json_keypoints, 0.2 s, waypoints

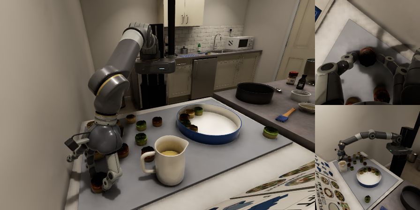R 888 -62 52, 24 -20 -95, -55 -84 3, 49, tips 0 -38 176, 30 121 160, 0 35 178, -30 124 157. Base. Camera 1183 153 435, -90 -9 -43, -8 100 -4
{"arm": {"points": [858.7, -38.1, 166.3, 906.9, -32.6, 51.3, 869.0, -90.4, 53.4], "thumb": [0.0, -37.7, 175.7], "index": [30.3, 121.4, 160.0], "middle": [0.0, 34.7, 178.3], "ring": [-30.3, 124.3, 157.1]}, "base": [0.0, 0.0, 0.000]}

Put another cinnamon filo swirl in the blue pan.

{"arm": {"points": [859.4, -38.1, 174.2, 903.5, -39.0, 59.3, 873.8, -84.2, 61.0], "thumb": [0.0, -35.5, 175.5], "index": [30.3, 120.8, 160.0], "middle": [0.0, 30.9, 177.6], "ring": [-30.3, 118.2, 162.1]}}
